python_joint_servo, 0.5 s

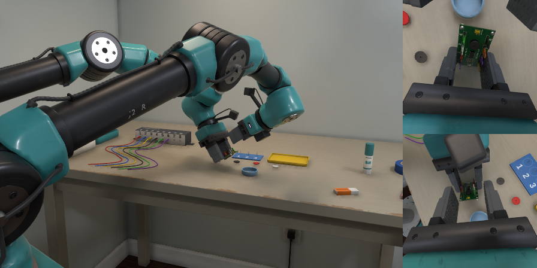R joints -5 69 43 38 68 81, 818 -40 118, 2 82 -57, 100 -1 1, 43. L joints -10 72 47 17 59 -90, 809 14 44, 0 -57 -82, -100 1 -1, 39. Camera -128 -696 398, 74 63 -23, 65 -76 1
right.servo_j([-0.088, 1.196, 0.758, 0.658, 1.195, 1.411])
right.gripper.move(0.043)
left.servo_j([-0.176, 1.257, 0.828, 0.302, 1.032, -1.563])
left.gripper.move(0.039)

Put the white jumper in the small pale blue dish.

right.servo_j([-0.107, 1.246, 0.728, 0.658, 1.163, 1.411])
right.gripper.move(0.012)
left.gripper.move(0.001)
